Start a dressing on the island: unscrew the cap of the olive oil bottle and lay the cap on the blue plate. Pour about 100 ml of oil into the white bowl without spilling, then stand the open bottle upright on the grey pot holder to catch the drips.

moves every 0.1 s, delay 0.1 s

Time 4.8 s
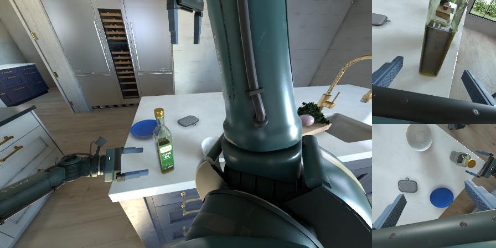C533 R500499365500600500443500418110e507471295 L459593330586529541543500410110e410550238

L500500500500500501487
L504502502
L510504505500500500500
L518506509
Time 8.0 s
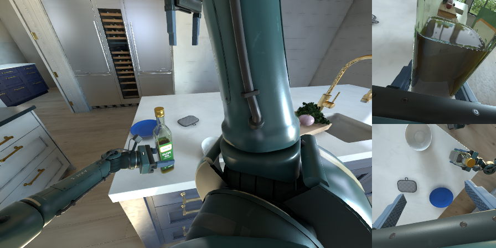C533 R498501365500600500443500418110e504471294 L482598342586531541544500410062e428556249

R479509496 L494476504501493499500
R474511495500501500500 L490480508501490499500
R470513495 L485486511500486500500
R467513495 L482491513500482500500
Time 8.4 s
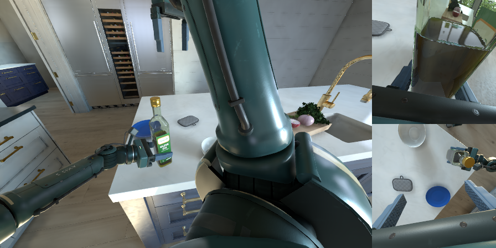C533 R486505363500600500442500419110e497474292 L478590345579530554557500418062e421550246

R467514495 L481494514500481500500
R468514495500501500500 L481494514500481500500
R468514495e487506497 L480494514501481500500
R468513495 L479495513501481500500
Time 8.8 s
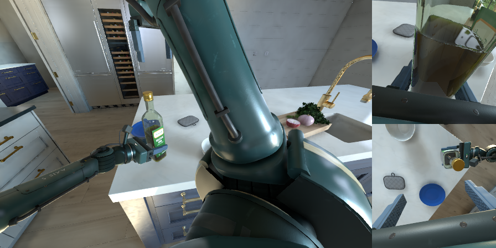C533 R472512361501600500441500419110e490477291 L470588352560530575578500438062e416549243

R468513495 L478496512500481500500
R467514495500501501500 L476498511500481500500
R467514495 L473499510500481500500
R468514495 L472501509500481500500
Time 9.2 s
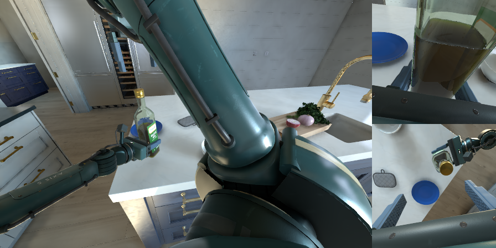C533 R458518359500600500440500420110e483481291 L459588357536530589593500463062e414550241

R469513495 L471502509500481500500
R472512495 L471503508500482500500
R477510496500501500500e493507503 L474502507501483501500
R483507497 L478502506501485501500
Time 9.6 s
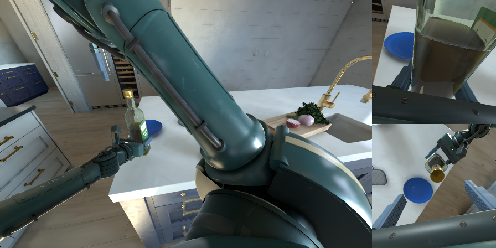C533 R445523357500600500440500420110e479486292 L446590360510530595599500490062e415553241

R488505498 L484501504500489500500
R492503498 L490499502500494500500
hold
hold
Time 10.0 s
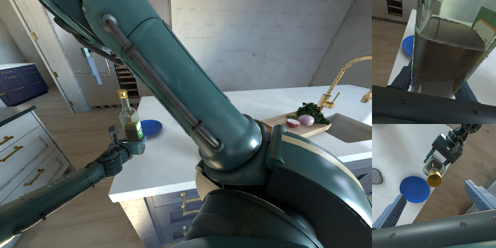C533 R442525356500600500440500420110e477487292 L441590362499530595600500501062e416554242

hold
L500499500
hold
hold
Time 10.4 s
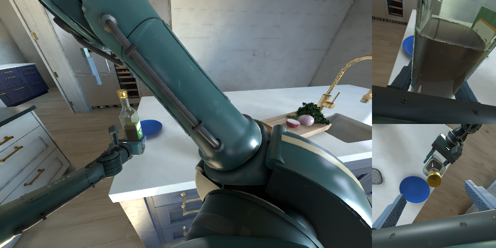C533 R442525356500600500440500420110e477487292 L441591362499530595600500501062e416554242

hold
hold
R501503499500500500460
R501507498500500500460
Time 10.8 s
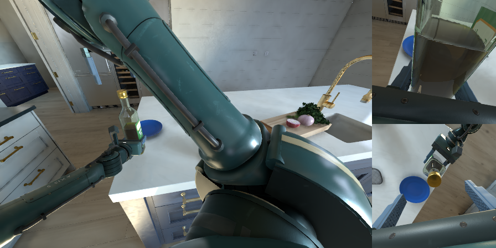C533 R442526356500600500440500420108e477487292 L441591362499530595600500501062e416555242

R502512498500500500460
R502517497500500500460
R502519497501500500462
R502519497
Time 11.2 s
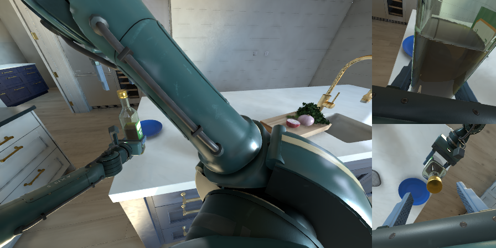C533 R442532355500600500440500420072e475488288 L441591362499530595600500501062e416555242

R503514498500500500500
R502509498
hold
R500501499
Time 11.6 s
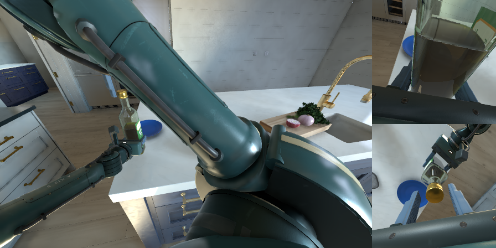C533 R443537355500600500440500420052e474488287 L441591362499530595600500501062e416554242

hold
R500500500500500500460
R500499500500500500460
R500499499500500500460
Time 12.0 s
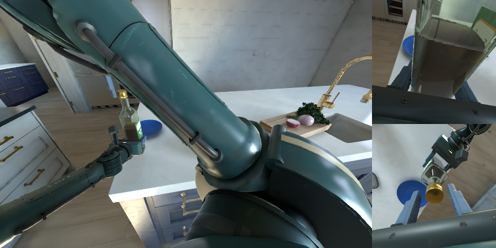C533 R443537355500600500440500420042e474489287 L441591362499530595600500501062e416555242

R501500499500500500460
R501500500500500500467
hold
hold
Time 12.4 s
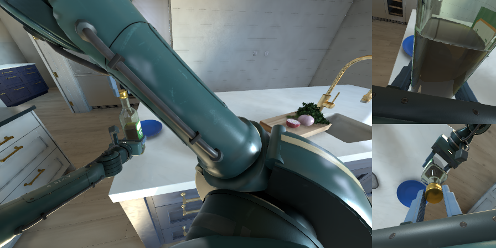C533 R443537355500600500440500420031e474489287 L441591362499530595600500501062e416554242

hold
R500500499500477500500e507494502
R500500499500454500500
R501499499500444500500e512490505 L502498499501501499500
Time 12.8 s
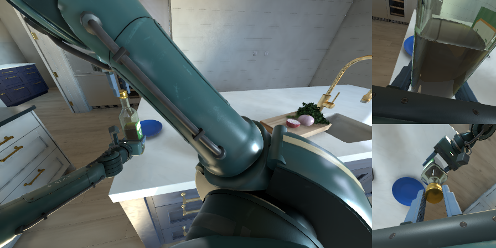C533 R443537355500600500469500405031e476486288 L441591362498530595600500502062e417554242

R500500499500443500500e507495504
R500500500500443500500
R500500500500444500500e501499501
R501499500500444500500e498501499
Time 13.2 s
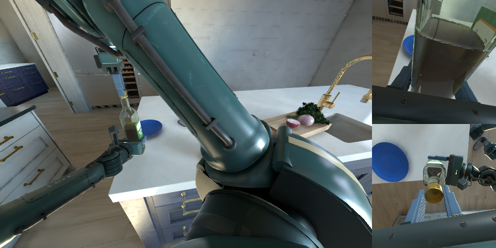C533 R443537355500600500551500414031e479485289 L441591362499530595600500501062e416554242

R501500499500445499500
R500500499500445499500e500500500
R501500500500444499500e497502499
R501500500500445499500e499501500
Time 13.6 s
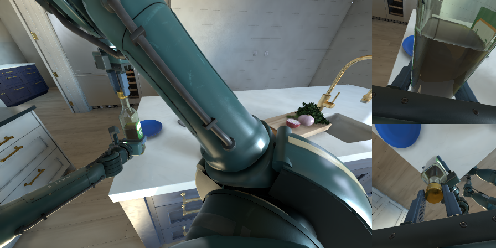C533 R443537355500600500598500480031e478485289 L441591362499530595600500501062e416555242

R501501499500444499500e500501500
R501500499500444499500e498502499
R501500500501444499500
R501501500501445499500e500500500
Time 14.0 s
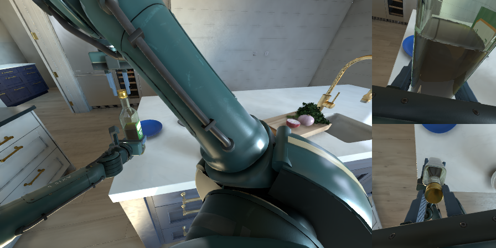C533 R443537355500600500580501560031e479484289 L441591362499530595600500501062e416555242

R501501500500445499500e498502500
R501501500501445499500e498501499
R501501500501444499500e499501499 L500497499
R501501500501444499500e499501499
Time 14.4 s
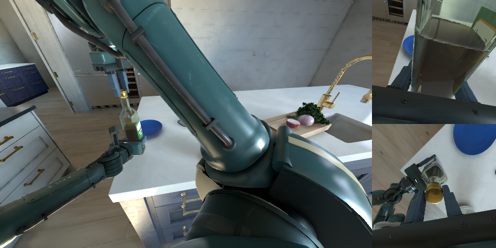C533 R443537355500600499509501600031e479485289 L441591362499530595600500501062e416555242

R501501500501445499500e499501499
R501501500501445500500e499501499
R500501500501444500500e498501499
R500501500501444499500e499500499
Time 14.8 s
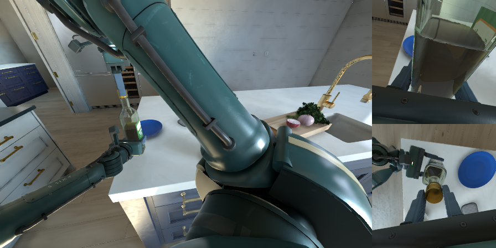C533 R443536355500600499432500574031e479485289 L441591362498530595600500501062e416555242

R500502500501444500500e499500499
R500502500500444500500
R500501500500449500500
R501499500501468500500
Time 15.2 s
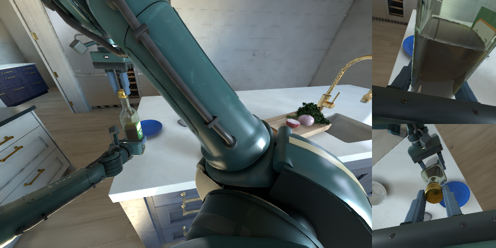C533 R443536355500600499400500502031e480484290 L441591362499530595600500501062e416555242

R501497500501488500500
R500496499
R500495500
hold
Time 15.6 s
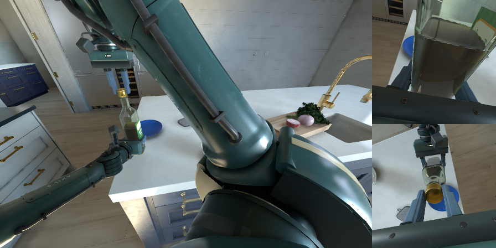C533 R443535355500600500400500491031e481483290 L441590362499530595600500501062e416555242

hold
hold
R500496499
R500492500
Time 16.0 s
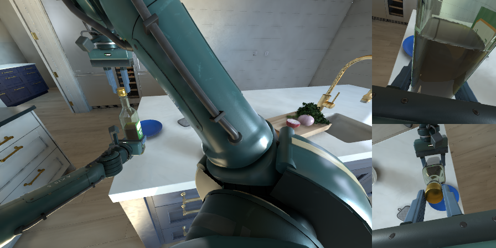C533 R443534355500600500400500491031e481483290 L441590362499530595600500501062e416555242

R500487504500503501500
R500484511500508501500
R498485522501516502500e495510520
R497489532501523504500e491518526
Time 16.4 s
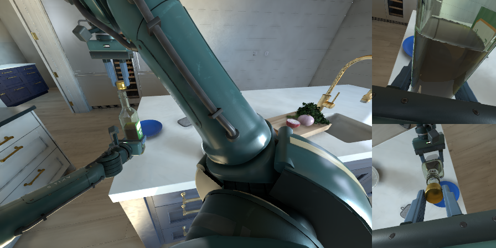C533 R443528360498600501400498504031e481485296 L441590362499529596600500501062e416555242

R496498540501526506500e493521533
R496508544502526506500e498522537
R497519542502520506500e498523532
R497528537502513506500e497522525
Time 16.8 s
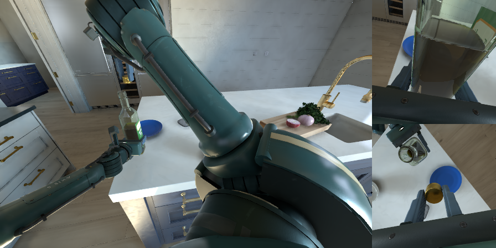C533 R441531378491600504409490539031e479494310 L441590362499529596600500501062e416555242

R497536533502507505500
R497541531502505505500
R497543528502510506500
R498544525500517506500
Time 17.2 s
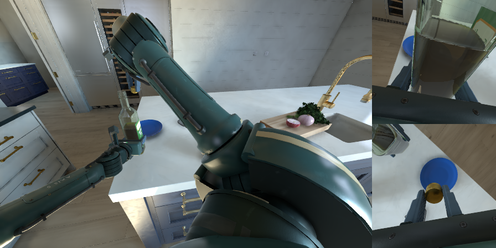C533 R440549392484598508415482550031e478503319 L441590362499529596600500501062e416555242

R498546522498527507500
R498548520496537509500
R499548518494543510500
R499548517492545511500
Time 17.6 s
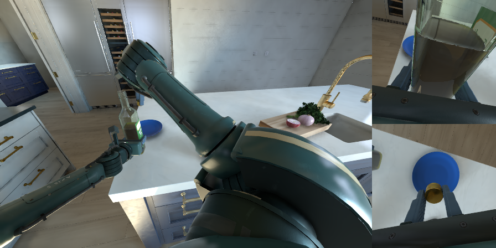C533 R439570401477597512454479586031e476513324 L441590362499529596600500501062e416555242

R499549516491545511500
R499549516490545511500
R499544515491541511500
R499536513492535510500
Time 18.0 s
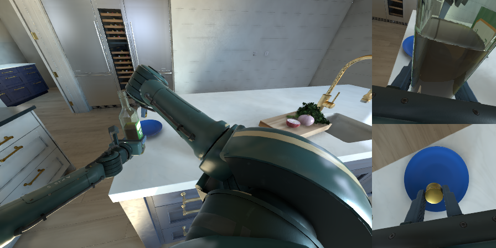C533 R438591408471594515520491598031e476525329 L441590362499529596600500501062e416555242

R499525509494525507500
R500516505496516504500
R500507502498508502500
hold
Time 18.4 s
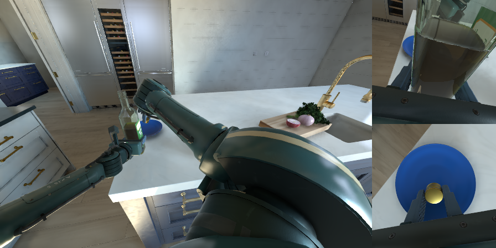C533 R438599411468593517546500589031e477531332 L441590362499529596600500501062e416555242

hold
hold
R500502499
R499505499
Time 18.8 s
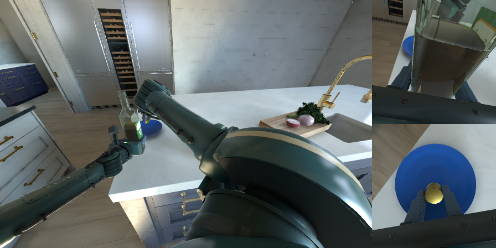C533 R438599411468593517546500589031e477531332 L441590362499529596600500501062e416555242

R499510499
R499514500
R499517499
R500517499
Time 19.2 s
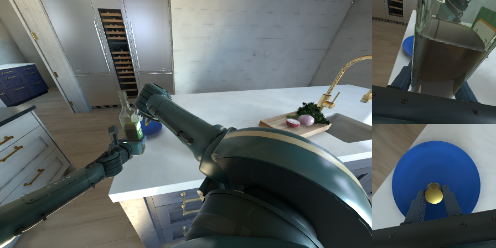C533 R437605411468593517546500589031e477535332 L441590362499529596600500501062e416555242

R499516500
R499516500
R500511499
R500507499500500501515
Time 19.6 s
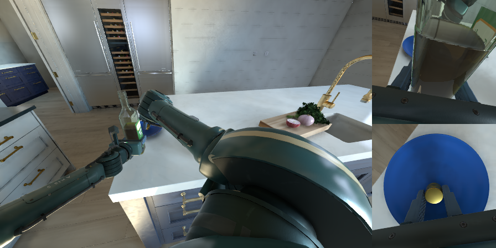C533 R437612411468593517546500589031e477539333 L441590362499529596600500501062e416555242

hold
hold
hold
hold
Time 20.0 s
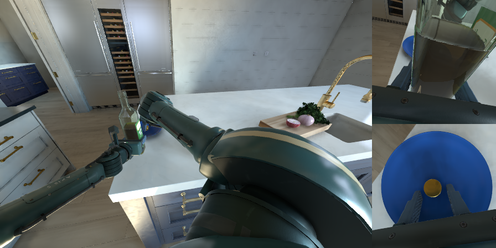C533 R437613411467593517546500589046e477540333 L441590362499529596600500501062e416555242

hold
R500496500 L499497500
R500490499 L497496501
R501482498501499500500 L496495501
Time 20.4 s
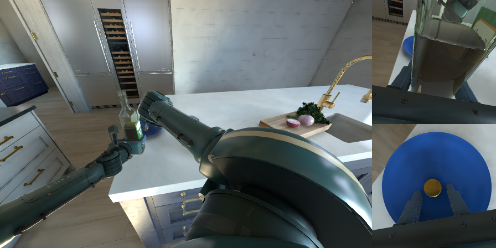C533 R437611411467593517546500589046e477539333 L441590362499529596600500501062e416554242

R502476498502499502540 L495494501
R506473495503498507540e490474486 L495494501
R511472491505496512540e490467482 L495494501
R516473486508494517540e495462483 L496494500
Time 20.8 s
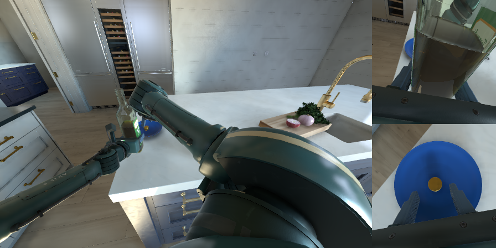C533 R439600409457588520543500590066e473527327 L439588363499529596600500501062e416553242

R519476482509492520540e500466487 L497495500
R522477481509492522535e506473494 L498497500
R522477480509492524500e514477503
R523477479508491525500e515485507
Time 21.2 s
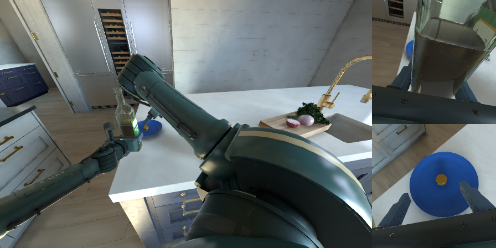C533 R448589401429566524532500595102e476514324 L438588363499529596600500501062e416552242

R522476479507491524500e517492512
R521476477507491524500e521493515
R519477473506491524500
R515479466504491521500
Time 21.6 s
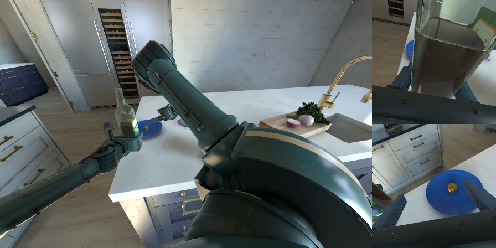C533 R457578391408533519520500598110e484510330 L438587363499529596600500501062e416552242

R509482459502491518500
R502486452501491514500e510490502
R498489447501490512489e506489498
R493491449501491510500e500493495
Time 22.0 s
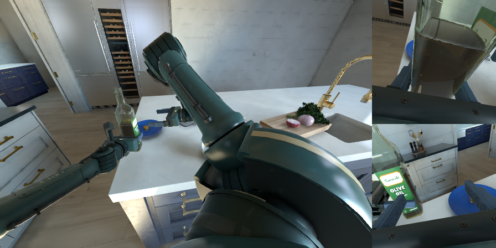C533 R459572371401510508508500600105e488506330 L438587363499529596600500501062e416552242

R488493457500492508500
R481495469499494506500
R474497480499496504500
R467498491
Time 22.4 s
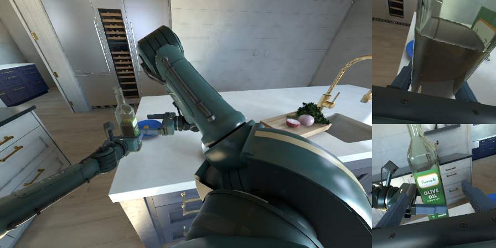C533 R451569357400500500500500600099e485504327 L438587363499529596600500501062e416552242

R465499497500499500500
R467500499e486501488
R472500499e482506486
R479500500e483507487 L500498500500501500500
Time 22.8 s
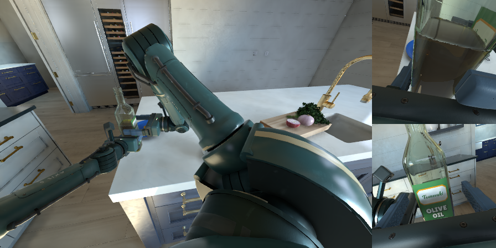C533 R437569356400500499499500600099e479504321 L438587363499529596600500501062e416552242

R487500500500500500460e488505491
R495500500500500500460
R499500499500500500460
R500500499500500500460
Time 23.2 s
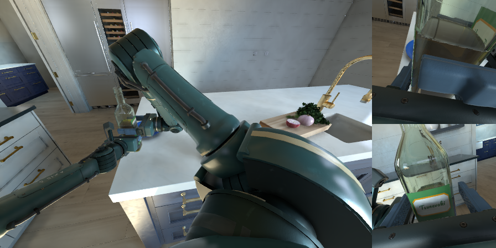C533 R433570356400500499499501600078e476506319 L438588363500529596600500500062e416552242

R500499499500500500460
R500499500501500500460
R501499500501500500460
R501500500500500500490
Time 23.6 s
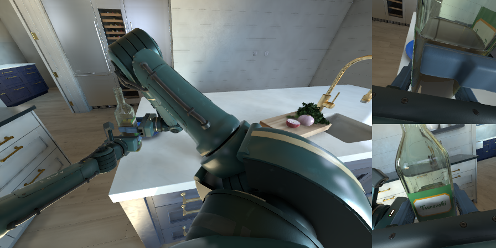C533 R433570356400500499499500600062e476506318 L438587363500529596600500500062e416552242

R500500500500500500490
R500499500500500500490
hold
hold
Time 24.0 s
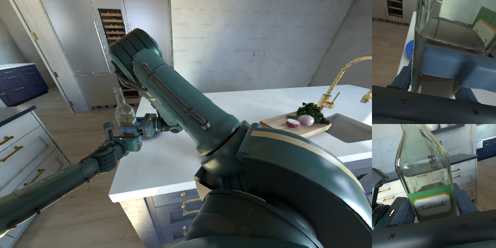C533 R433570356400500499499501600062e476506319 L438587363500530596600500500062e416552242

hold
hold
L500500499500500501540
L500500499500500501540
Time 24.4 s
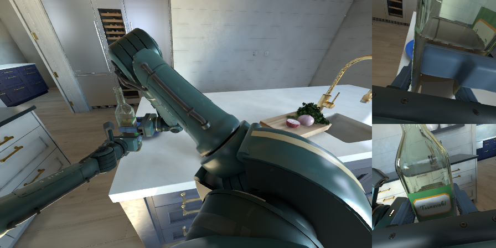C533 R434570356400500499499501600062e476506319 L438587363500530596600500500062e416552242

L500500499500500500540
L500499499500500500540
R500499500501500500500 L500499499500500500540
L500499499500500501540
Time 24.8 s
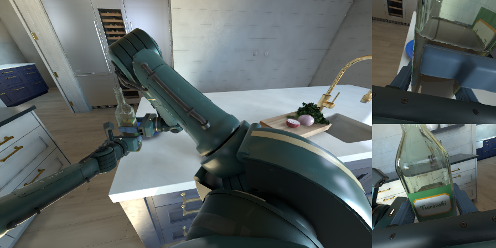C533 R434570356400501499499500600062e476506319 L438587363500530596600500500072e416552242

L500501499500500501532
L500500499500500500500
hold
L501500500
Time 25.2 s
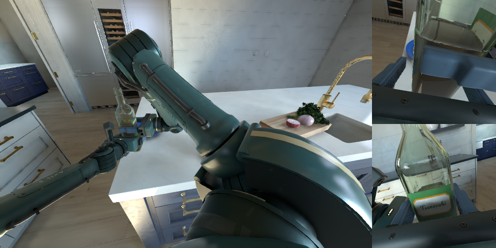C533 R433570356400500499499500600062e476506319 L438587363500530595600500500104e416551242

hold
hold
hold
hold
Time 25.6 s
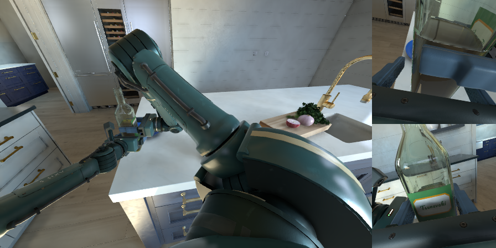C533 R433570356400500499499500600062e476506319 L438588363500530595600500500104e416552242

L500499497
L500497491
R501498499 L499494482
R502498499 L500490471
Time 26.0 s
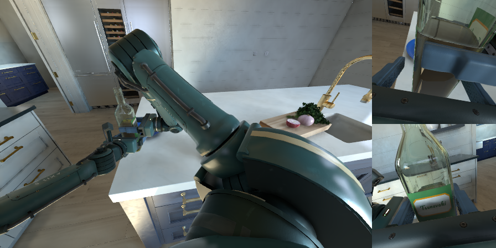C533 R434570356400500499499500600062e476506319 L438586359500530595600500500104e412551239

R507499498499501500500 L501486463500501500500
R515500495497501500500 L503483459500503500500
R526501492495501500500 L508479463500508500506
R538502490493501501500 L514474471499514500500
